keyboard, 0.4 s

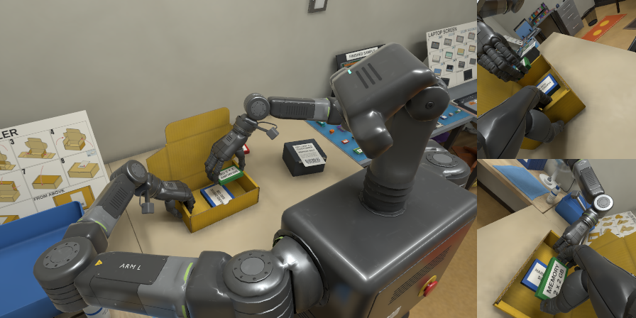R -14 671 722, 1 100 0, -83 0 -56, 79, tips 15 1 125, 21 95 125, 4 96 125, -12 96 121, -28 92 108. L -150 758 634, 8 100 4, -90 8 -42, 4, tips 15 -38 123, 19 -57 125, 4 -57 126, -12 -55 121, -27 -55 109. Base. Camera 1566, 2 65 76, 100 -2 0

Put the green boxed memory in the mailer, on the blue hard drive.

R> a20 f49 s4 e2 x15 L> x4
